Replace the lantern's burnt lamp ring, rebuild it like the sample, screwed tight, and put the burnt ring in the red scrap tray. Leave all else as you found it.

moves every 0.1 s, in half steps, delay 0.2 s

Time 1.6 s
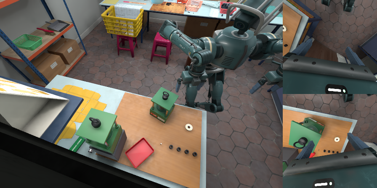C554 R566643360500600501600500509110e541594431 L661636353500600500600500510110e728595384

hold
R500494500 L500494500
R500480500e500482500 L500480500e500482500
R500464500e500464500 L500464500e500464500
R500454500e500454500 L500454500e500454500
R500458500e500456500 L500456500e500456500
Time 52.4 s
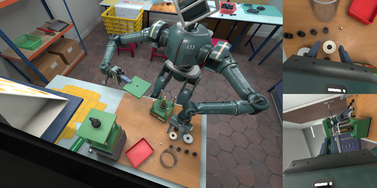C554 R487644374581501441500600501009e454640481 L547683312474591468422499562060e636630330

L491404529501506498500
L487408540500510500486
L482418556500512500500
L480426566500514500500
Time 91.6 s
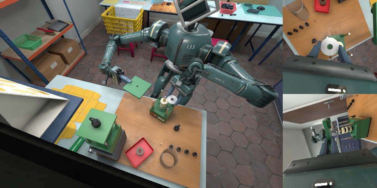C554 R487644374581501441500600501009e454639481 L540645351465591478447500585054e622611329

L490514511
L498516504
L500510500
hold
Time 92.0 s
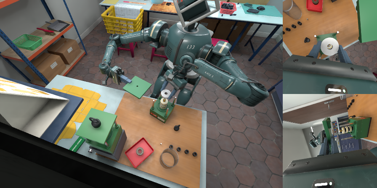C554 R487644374581501441500600501009e454640481 L536646356465591478447500585054e617611329

hold
hold
L502516501
L502530501
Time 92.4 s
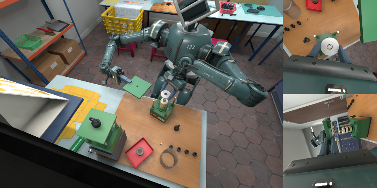C554 R487644374581501441500600501009e454640481 L536647356465591478447500585054e617611329

L500536500
L501534498
L500528500
L500520500
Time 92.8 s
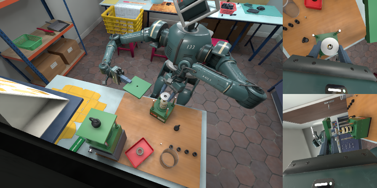C554 R487644374581501441500600501009e454640481 L536654356465591478447500585054e618615329

hold
L502504501
hold
hold
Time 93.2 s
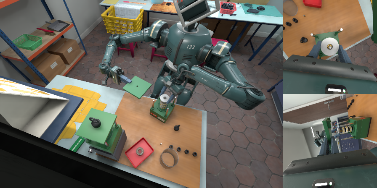C554 R487644374581501441500600501009e454640481 L536657356465591478447500585054e618616329

L500512500
L500522500
L500520500
L500510500500500500518
hold
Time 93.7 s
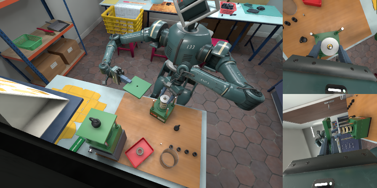C554 R487644374581501441500600501009e454640481 L536660356465591478447500585054e618618328

L500498500
hold
hold
hold
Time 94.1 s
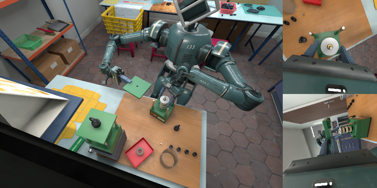C554 R487644374581501441500600501009e454640481 L536660356465591479447500585072e618618328

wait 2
L500478500
L501454498
L500444491
L501446480501498498500
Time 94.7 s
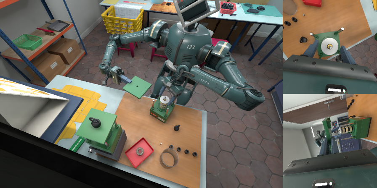C554 R487644374581501441500600501009e454640481 L536655356465591478447500585072e618616329

L500458453501494498500
L499474427501492498534
L500496407501490498500e529500500
L500510398501490498500e522510500
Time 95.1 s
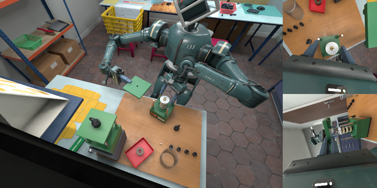C554 R487644374581501441500600501009e454640481 L536646347467592478444500583073e621613329

L502518394501490498500e516516499
L502526394501490498500e512516499
L502530397501490498500
L501532401501490498500
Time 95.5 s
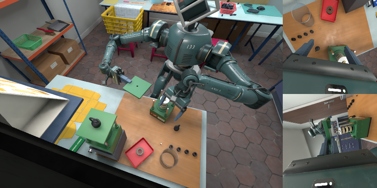C554 R487644374581501441500600501009e454639481 L535649327470592477439500579105e624615329

L500536402501488498500
L500540402501490498500
L500544402501490498500
L501546405499490497500
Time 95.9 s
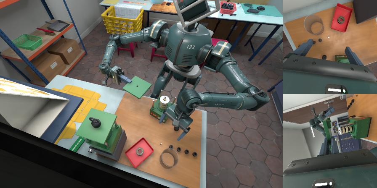C554 R487644374581501441500600501009e454640481 L535657303473593476432499574106e623620328

L499550413499490497500
L499550424501492498500
L499542451
L499532475
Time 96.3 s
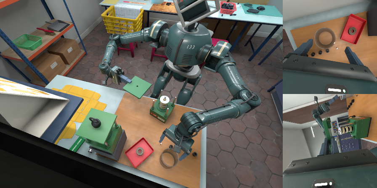C554 R487644374581501441500600501009e454640481 L535667284476594476427500569106e616624328

L499516493
L500506500
hold
L500500500500498500500
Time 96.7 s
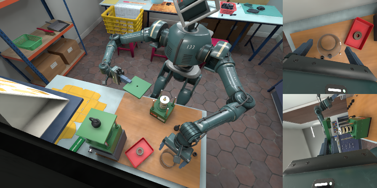C554 R487644374581501441500600501009e454640481 L535672281477594475427500569106e615626328

hold
hold
L499522502
L499544502e498512499
L500550500
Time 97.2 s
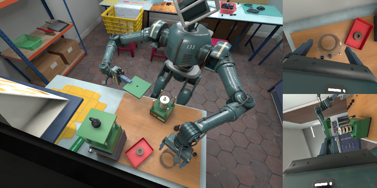C554 R487644374581501441500600501009e454640481 L535672280477594475427500568106e615627328

L500538500500500500474
L500524500
L498508499
hold
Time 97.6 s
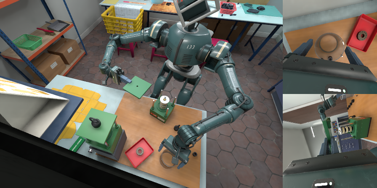C554 R487644374581501441500600501009e454640481 L535681281477594475427500568101e614630328

hold
L499500502500500500493
hold
hold
hold
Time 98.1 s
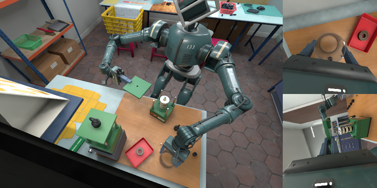C554 R487644374581501441500600501009e454640481 L535682281477594475427500568084e614630328

L502482501
L501458503
L500426509
L499408520
L498400537
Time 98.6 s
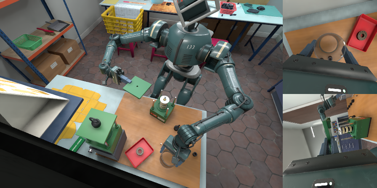C554 R487644374581501441500600501009e454640481 L535676281477594475427500568084e615626328

L499406553e513454502
L499414566
L500422575500500500500
L498430583
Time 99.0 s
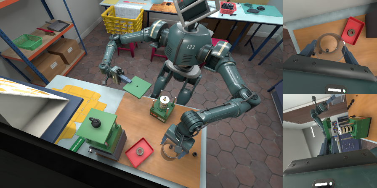C554 R487644374581501441500600501009e454640481 L535656290477594475427500568084e618617328

L497438590
L496446596
L497452598
L498456601502500501500e496472505
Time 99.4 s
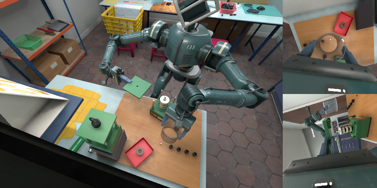C554 R487644374581501441500600501009e454640481 L535642309477594475427501568084e619612329

L500460602e490468506
L498466606e483468507
L498472607
L497476605
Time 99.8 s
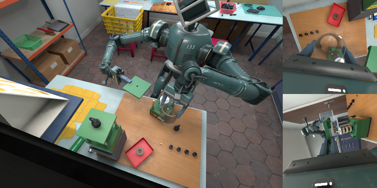C554 R487644374581501441500600501009e454640481 L536633330477594475427500568084e617605331

L497480598
L499490572
L500500547
L500524522
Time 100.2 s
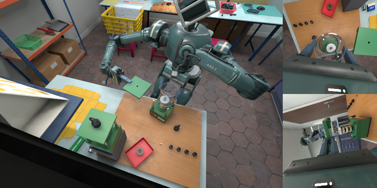C554 R487644374581501441500600501009e454639481 L535628352477594475427500568084e611600333

L499548506
L500568500
L500576500499500502500e509530491
L500580500
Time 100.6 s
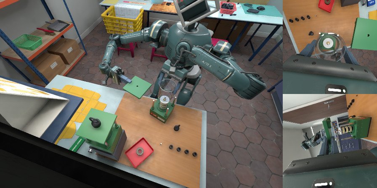C554 R487644374581501441500600501009e454639481 L535635356477594475427500568084e610604331

L502576501
L502568501
L500554500
L500536500
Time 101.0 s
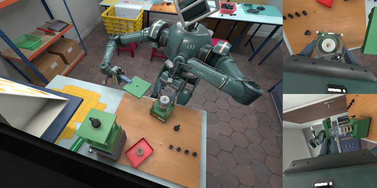C554 R487644374581501441500600501009e454639481 L536652356477594475427500568084e611612330

L500522500
L500510500
hold
hold
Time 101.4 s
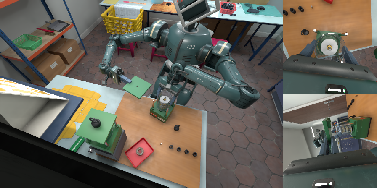C554 R487644374581501441500600501009e454639481 L535659356477594475426500568084e611615329

L500506500
L500514500
L500518500
L502516501
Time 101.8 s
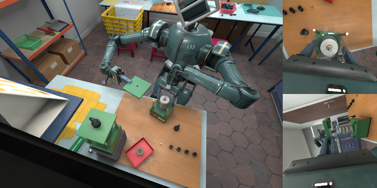C554 R487644374581501441500600501009e454639481 L535661356477594475427500568084e611615329

hold
L500502500
hold
hold
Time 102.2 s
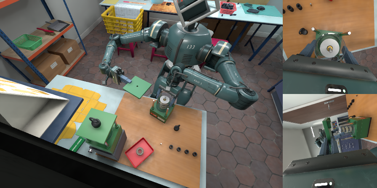C554 R487644374581501441500600501009e454639481 L535663356477594475426500568084e611617329

L500500500500500500522
hold
hold
hold
hold
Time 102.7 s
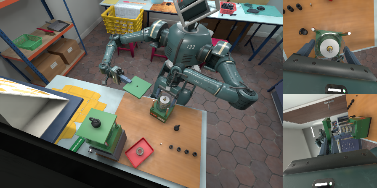C554 R487644374581501441500600501009e454639481 L535663356477594475426500568104e611617329

hold
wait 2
L500476500
L500450500
L500434500
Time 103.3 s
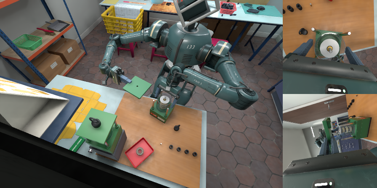C554 R487644374581501441500600501009e454640481 L535661355477594475426500568106e611616329

L501430498
L507444490504502497500
L517464477505506494460
L534478452510512487460e545492499
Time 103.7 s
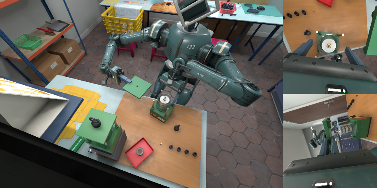C554 R487644374581501441500600501009e454639481 L536648355477594476427500568106e612610330

L551486431516518481460e556504498
L560504420517520477460e559516497
L560526420517522479500
L554552428516520481500
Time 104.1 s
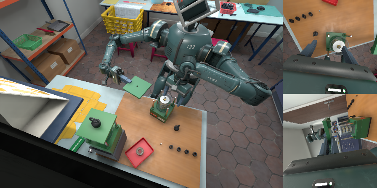C554 R487644374581501441500600501009e454640481 L545645342487598487436501576074e623611329

L546574440512516484500
L534590456509512486500
L523598471506508492500
L514602485504504495500
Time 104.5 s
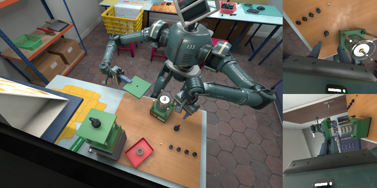C554 R487644374581501441500600501009e454639481 L555659329498600498446500584052e630619329

L508596493501502498500
L503572499e506520501
R503500499 L500544500
R518498495 L500518500
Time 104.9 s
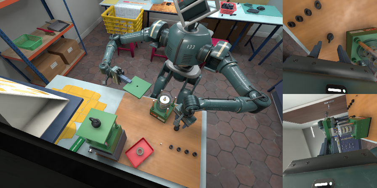C554 R487644374581501441500600501009e454639481 L557679326500600500447500585052e632626329

R541498488
R567496481 L500500500
R583494475
R592492475
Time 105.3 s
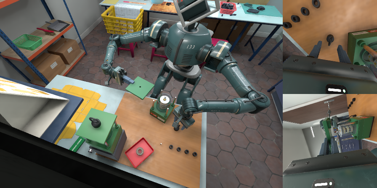C554 R495643372581501441500600501009e454640480 L557681326500600500447500585052e632627329

R593492473
R593494473e502502459
R587496475e503500457
R571502481e505504462
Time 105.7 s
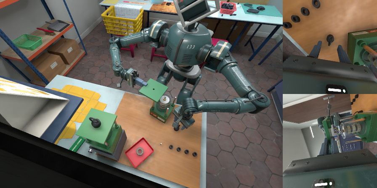C554 R515642366581501441500600501009e454641472 L557681326500600500447500585052e632627329

R551512487e507508468
R528524491
R513530495
R504520500
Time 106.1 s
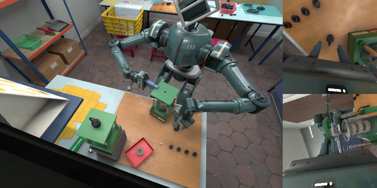C554 R527644362581501441500600501009e455643465 L557681326500600500447500585052e632627329

hold
R500500500
hold
R500502500 L500504500
R499508502 L500522500
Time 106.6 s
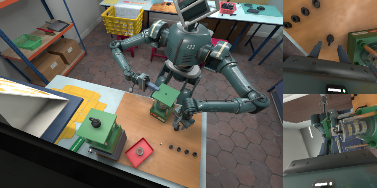C554 R527647362581501441500600501009e456644465 L557681326500600500447500585052e632627329

R497516501498500499500 L500542500
R498524499 L500560500
R500530500 L499566502
R500528500 L501556503
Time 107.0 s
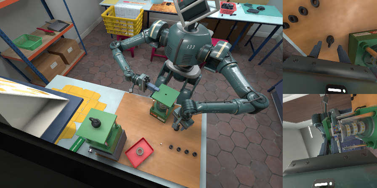C554 R527650362581500441500600500009e456647465 L557687326500600500447500585052e632630329

R500524500 L502536501500500500468
R500520500 L500518500
R500516500 L500508500
R500508500
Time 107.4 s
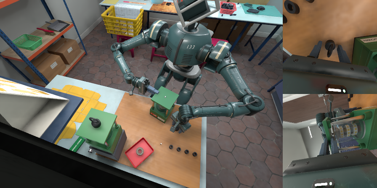C554 R527656362581500441500600500009e457650466 L557698326500600500447500585042e631634329

hold
hold
L500482500
L500458500
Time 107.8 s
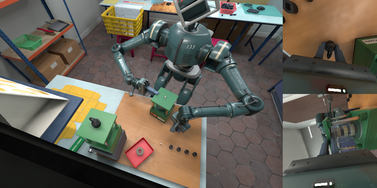C554 R527657362581500441500600500009e458651466 L557698326500600500447500585031e631634329

L498426499
L498404499e504458497
L498390499e499452497
L498388499e494454499
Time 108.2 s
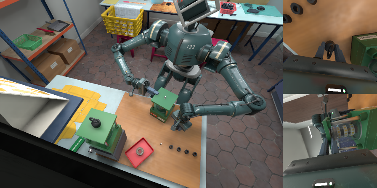C554 R527657362581500441500600500009e458651466 L557687326500600500447500585031e632628329

L496390505500494500500e489456499
L490392513500486500500
L483404521500476500500
L480422528500468500500
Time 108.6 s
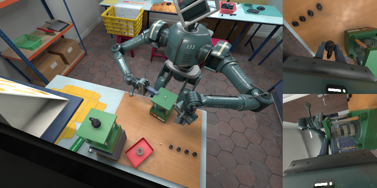C554 R527657362581500441500600500009e458651466 L556663327500600500445500583031e630619329

L476440533500462500500
L475456534500462500500
L475470534501462498500e470472503
L477478535500462500500
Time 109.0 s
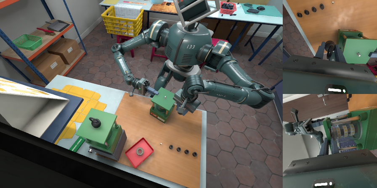C554 R527657362581500441500600500009e458651466 L552647334500600500426500568031e623613329

L475486534500462500500
L475490534500462500500
L475496534500460500500
L477500535500460500500
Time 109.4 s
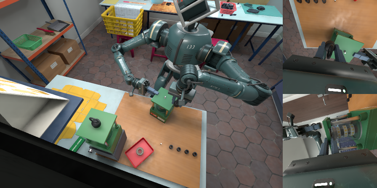C554 R527657362581500441500600500009e458651466 L547643341500600500410500544031e617608330

L477502535500462500500
L477504535499462502500
L477510535499462502500
L477512534502462501500e475490506
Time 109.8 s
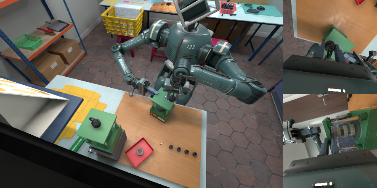C554 R527657362581500441500600500009e458651466 L542643348501600500402501520031e613607330

L479512530502468501500
L483512523500476500500
L491516514500486500500
L497518505500494500500
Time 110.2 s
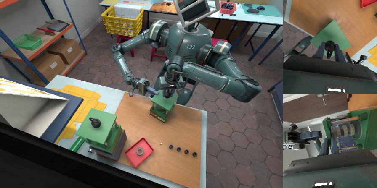C554 R527657362581500441500600500009e458651466 L537645356500600500400500491031e606605332

L500512500
hold
hold
hold
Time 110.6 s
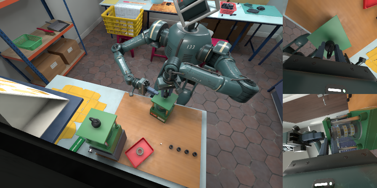C554 R527657362581500441500600500009e458651466 L536648357500600500401500487031e606606332

L501508498
L501514498
L500518500
L500516500
L500510500
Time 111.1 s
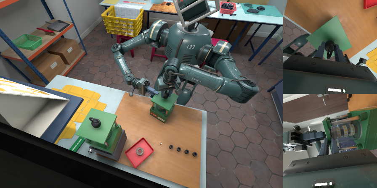C554 R527657362581500441500600500009e458651466 L536650357500600500401500487031e606608331

hold
hold
L500502500500528500500
L500502500500556500500
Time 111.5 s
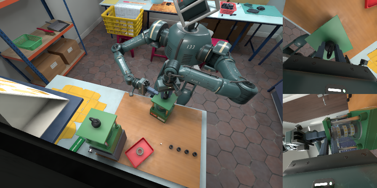C554 R527657362581500441500600500009e458651466 L536652357500600500401500487031e606608331

L500502500500568500500e498504499
L500502500500572500500
L500502500500572500500
L500502500500566500510
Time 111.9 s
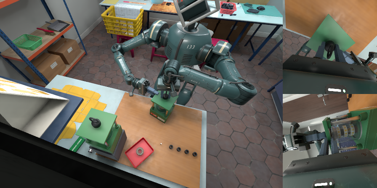C554 R527657362581500441500600500009e458651466 L537652357500600500403500526031e606610331

L498502499500542500500
L498502499500516500500
hold
L500496500500500500515
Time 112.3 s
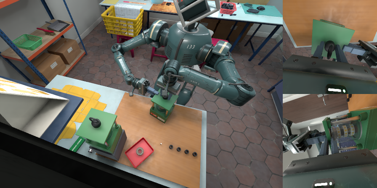C554 R527657362581500441500600500009e458651466 L536652357500600500420500560041e605611331

L500480500
L500466500
L500472500
hold
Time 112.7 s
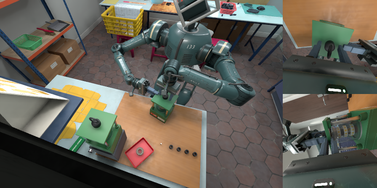C554 R527657362581500441500600500009e458651466 L536649357500600500421500561056e605610331

hold
hold
L507496494
L517490493500498500500
